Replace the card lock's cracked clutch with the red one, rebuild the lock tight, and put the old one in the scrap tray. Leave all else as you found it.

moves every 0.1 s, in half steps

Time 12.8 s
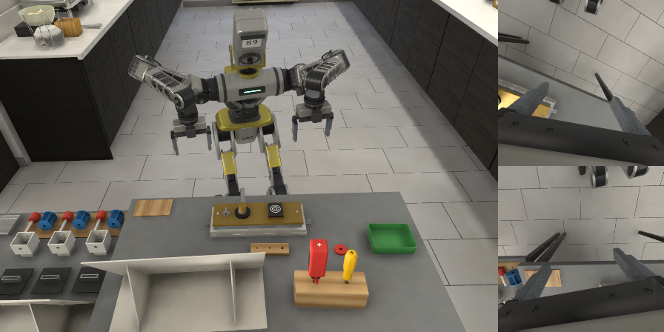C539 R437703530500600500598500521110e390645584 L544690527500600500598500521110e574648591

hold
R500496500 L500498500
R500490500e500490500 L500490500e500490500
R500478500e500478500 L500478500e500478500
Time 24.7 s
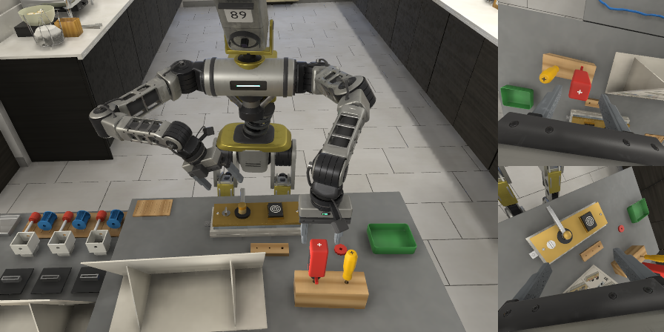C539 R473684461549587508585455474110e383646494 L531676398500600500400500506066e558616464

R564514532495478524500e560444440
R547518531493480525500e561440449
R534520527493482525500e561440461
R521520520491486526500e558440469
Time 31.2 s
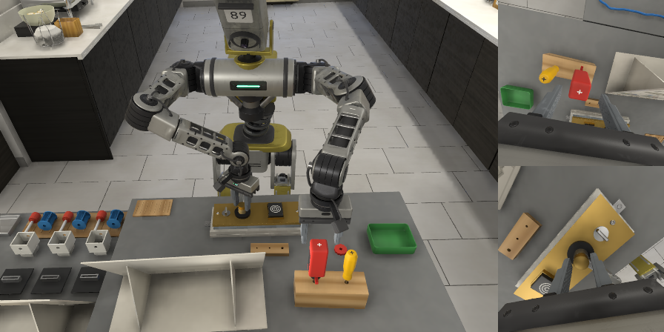C539 R482718471500600501424500565034e419627473 L531676398500600500400500506066e558616464

R500500500500616500500e500500500
R500500500500616500500
R500500500500616500500e500500500
R500500500500616500500
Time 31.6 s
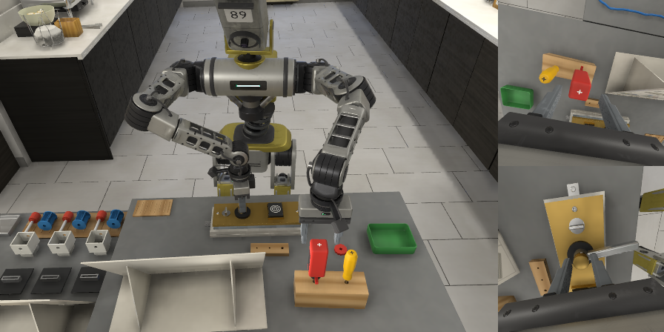C539 R482718471501600500501500600034e419628473 L531676398500600500400500506066e558616464

R500500500501616502500e500500500
R500500500501616502500
R499500498500616500500
R500500500500616500500e500498500
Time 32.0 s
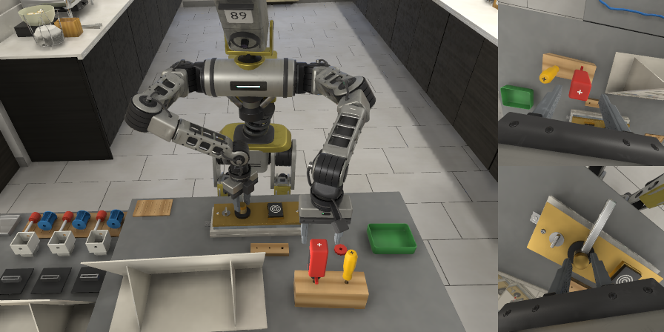C539 R482718471500600500577500563034e419628473 L531676397500600500400500506066e558616464

R500500500500616500500
R500500500500616500500
R500500500500616500500
R500500500500616500500e500502500
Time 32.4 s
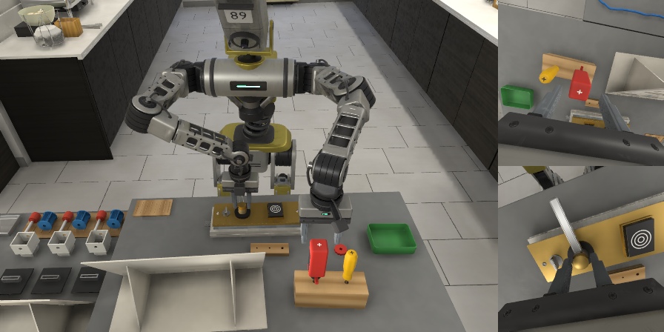C539 R482718471500600500598500481034e418629473 L531676397500600500400500506066e558616464

R500500500500616500500
R500500500500616500500e500502500 L500500500
R500500500500612500500
R500500500500594500500
